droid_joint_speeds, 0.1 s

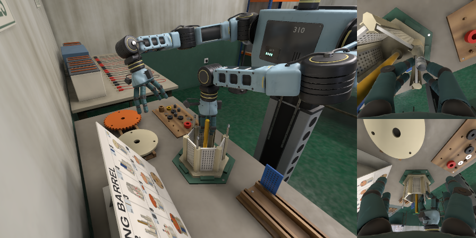R joints 79 33 -74 54 -79 96 -8, 566 -206 207, -20 37 -91, -87 -49 0, 112, tips 19 -66 131, 19 66 131, -19 66 131, -19 -66 131. L joints 82 6 -100 88 -98 79 -37, 414 -52 115, 1 1 -100, -50 -87 -1, 0, tips 18 7 130, 19 -7 130, -19 -23 131, -19 22 131. Torso joints 735. Base. Camera 801 396 538, -42 -73 -54, -86 51 -1

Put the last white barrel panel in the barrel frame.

[0.00, 0.00, 0.00, 0.00, 0.00, 0.00, 0.00, 0.00, 0.000, 0.000, 0.000, 0.000, 0.000, 0.000, 0.000, 0.000, 0.000, 0.000, 0.000, 0.000, 0.00, 0.00, 0.00, 0.00, 0.00, 0.00, 0.00, 1.00, 0.000, 0.144, 0.094, 0.000, -0.137, 0.178, 0.000, 0.074, 0.009, 0.000, -0.074, 0.009, 0.000, 0.000, 0.000, 0.00]
